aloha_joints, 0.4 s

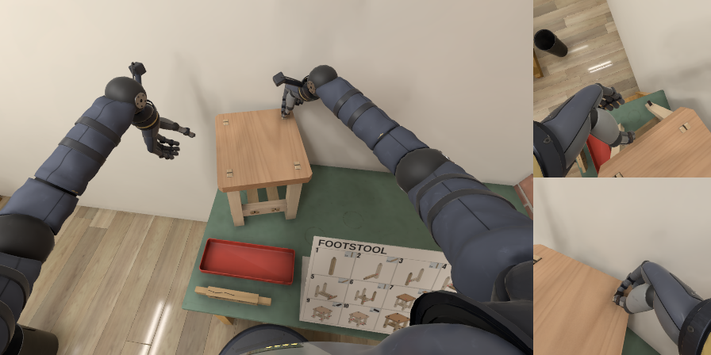R joints 54 27 -44 61 43 -53 33, 743 -227 316, 9 25 -96, 99 -12 6, 0, tips 15 37 124, 16 57 126, 7 45 63, -10 43 56, -22 42 51. L joints 58 19 -50 69 47 -86 119, 673 95 333, 14 -68 -72, -25 -72 64, 58, tips 15 -10 124, 21 -84 125, 4 -83 125, -12 -84 122, -28 -86 110. Torso joints 880. Base. Head -14 54. Camera 122 -17 842, 58 -14 -80, -24 -97 0
[1.010, 0.328, -0.866, 1.210, 0.824, -1.503, 2.071, 0.61, 0.015, -0.010, 0.124, 0.021, -0.084, 0.125, 0.004, -0.083, 0.125, -0.012, -0.084, 0.122, -0.028, -0.086, 0.110, 0.951, 0.474, -0.776, 1.063, 0.744, -0.928, 0.568, 0.00, 0.015, 0.037, 0.124, 0.016, 0.057, 0.126, 0.007, 0.045, 0.063, -0.010, 0.043, 0.056, -0.022, 0.042, 0.051, 0.880, 0.000, 0.000, 0.000, -0.238, 0.935]

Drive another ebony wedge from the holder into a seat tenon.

[1.010, 0.328, -0.866, 1.209, 0.824, -1.503, 2.071, 0.60, 0.015, -0.010, 0.124, 0.021, -0.084, 0.125, 0.004, -0.083, 0.125, -0.012, -0.084, 0.122, -0.028, -0.086, 0.110, 0.951, 0.474, -0.776, 1.062, 0.745, -0.927, 0.568, 0.11, 0.015, 0.028, 0.124, 0.015, 0.065, 0.126, 0.007, 0.044, 0.070, -0.010, 0.043, 0.061, -0.022, 0.040, 0.056, 0.880, 0.000, 0.000, 0.000, -0.237, 0.935]
